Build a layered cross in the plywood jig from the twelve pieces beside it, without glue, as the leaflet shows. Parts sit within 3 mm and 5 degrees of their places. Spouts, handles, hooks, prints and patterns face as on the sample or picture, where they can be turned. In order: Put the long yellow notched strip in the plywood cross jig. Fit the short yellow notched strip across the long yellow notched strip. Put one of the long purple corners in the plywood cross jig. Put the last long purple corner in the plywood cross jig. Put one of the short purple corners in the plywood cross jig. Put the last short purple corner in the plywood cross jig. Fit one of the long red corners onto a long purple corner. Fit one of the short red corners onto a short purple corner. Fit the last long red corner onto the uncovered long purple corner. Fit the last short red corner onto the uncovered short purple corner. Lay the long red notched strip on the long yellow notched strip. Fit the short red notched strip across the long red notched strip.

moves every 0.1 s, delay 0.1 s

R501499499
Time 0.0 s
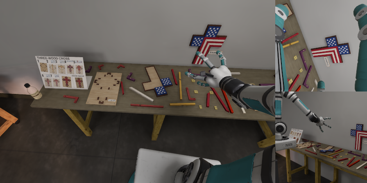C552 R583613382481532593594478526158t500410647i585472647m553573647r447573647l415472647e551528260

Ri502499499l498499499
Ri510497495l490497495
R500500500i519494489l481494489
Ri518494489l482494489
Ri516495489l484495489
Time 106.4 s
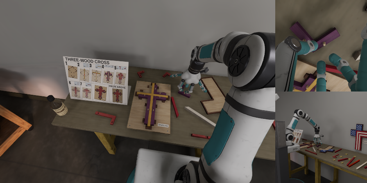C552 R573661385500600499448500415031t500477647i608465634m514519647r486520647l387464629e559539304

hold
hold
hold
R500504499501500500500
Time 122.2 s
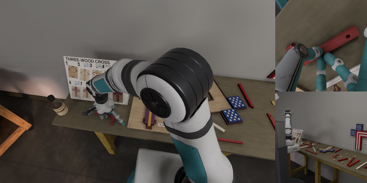C552 R457669345500600500525500597008t500491645i606466635m507511646r493511646l396466637e516542293

R501491499t500508495i494502504r505492495l499500499
R501482500t500509494i494502504m495493495r505491494
R504468501501497501500t500510494i495501503m495492495r506491494l498499498
R510457502502494502500t500511493i495501503l498499498
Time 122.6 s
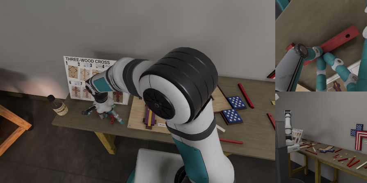C552 R457664345500600500524500597007t500491645i599468640m507511645r493510646l400468640e520539290

R521460504507486505500t500512492i495502503m494491494r506490493l498499498
R531470506512479508500t500513492i495502503r507489493l498499498
R536480507516477509500
R535486507519477508500i496501502l497499498
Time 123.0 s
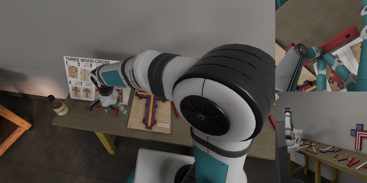C552 R467649348489599512501488599007t500491645i594470643m507510645r494510646l404468642e536531278

R534490507521477506500
R534492507521478503500
R536493508520478498500i498501501
R538494510518477493500
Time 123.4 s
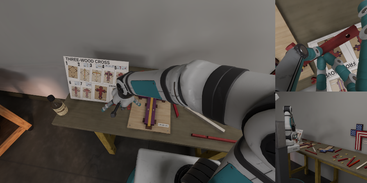C552 R481645352474590534471459587007t500491645i591470644m507510645r494510646l403468642e548528265

R540496511513476487500
R540497511507476483500
R538498511500477481500
R536500511494477480500
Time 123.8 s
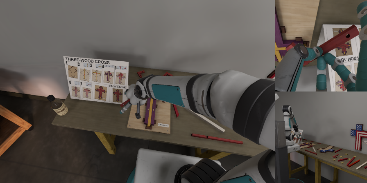C552 R498643357477589539436456562007t500491645i590471645m507510645r494510646l402468642e551528261

R533502512489478481500
R532503511486478482500
R533506511484477485500
R533510511484477488500
